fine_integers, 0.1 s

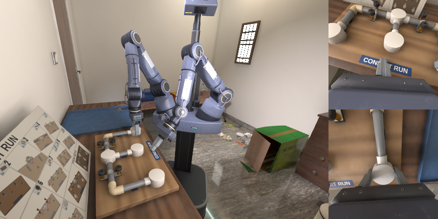R 317 -279 38, 0 0 -100, -80 -60 0, 59. L 449 -131 35, 51 -47 -72, -67 -74 1, 0. Base. Camera 1032 40 478, -91 -19 -36, -22 97 4
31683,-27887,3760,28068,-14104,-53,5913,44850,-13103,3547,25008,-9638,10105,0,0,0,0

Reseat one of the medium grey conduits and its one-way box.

31628,-27746,3771,28044,-14104,-40,4935,44228,-12303,1638,25526,-9816,9450,0,8,-10,0
